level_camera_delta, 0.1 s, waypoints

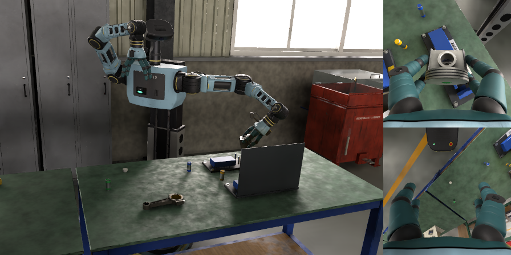R -247 306 1725, 0 100 0, 92 0 -40, 112, tips 19 -66 131, 19 66 131, -19 66 131, -19 -66 131. L 303 606 1706, -65 76 6, 9 0 100, 63, tips 19 39 131, 19 -40 131, -19 -41 131, -19 40 131. Base. Camera 1594, 2 31 95, 100 -5 0

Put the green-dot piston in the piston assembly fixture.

R500500499500500500500 L538509536499459520485t500480497i500531494m500531494r500469494 B500500500
